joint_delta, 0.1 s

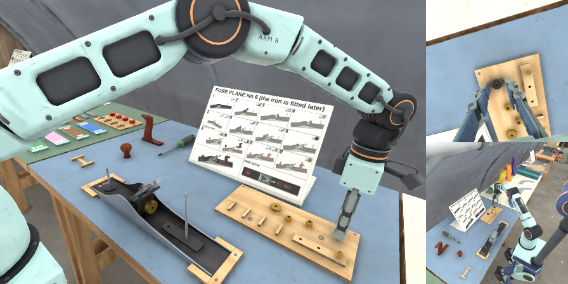R joints 30 59 -14 56 13 66 -133, 558 -389 45, 0 1 -100, -100 0 0, 35. Torso joints 310. Base. Camera 43 -379 423, 74 53 -41, 59 -80 4

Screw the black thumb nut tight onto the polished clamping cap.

R500507501503501488499500 T499
